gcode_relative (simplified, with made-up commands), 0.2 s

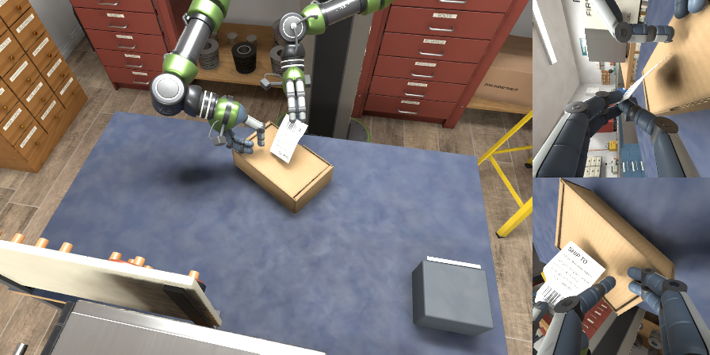R 553 -104 88, -11 49 -86, 18 -84 -51, 16, tips 0 -16 145, 12 17 147, -12 17 148. L 501 -8 145, 95 29 -8, -9 2 -100, 0, tips 0 5 144, 12 -6 146, -12 -6 146. Base. Camera 1080 101 764, -53 -18 -83, -27 96 -4

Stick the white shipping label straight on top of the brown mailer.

T1 G91 G1 X-0.2 Y-0.5 Z-0.5 A0.0 B0.0 C0.0 S28.6
T1 M100 (index) 0.0 -2.4 0.7
T1 M100 (middle) 0.0 -1.3 -0.7
T2 G91 G1 X0.5 Y-0.1 Z-0.3
T2 M100 (thumb) 0.0 -1.7 -0.2
T2 M100 (index) 0.0 1.4 -0.5
